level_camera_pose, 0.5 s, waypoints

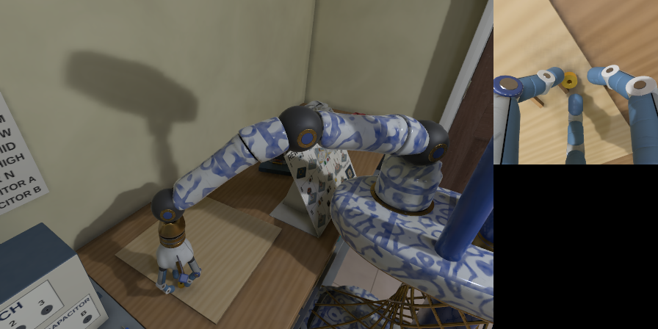R -184 642 445, -4 100 -5, -100 -4 8, 30, tips 0 -23 147, 20 11 146, -20 11 147. Base. Camera 681, 0 53 85, 100 0 0
R454661361496600495400496508030t500500500i500500500m500500500 B500500500

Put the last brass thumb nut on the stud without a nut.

R454664361496600495400496508030m499500500
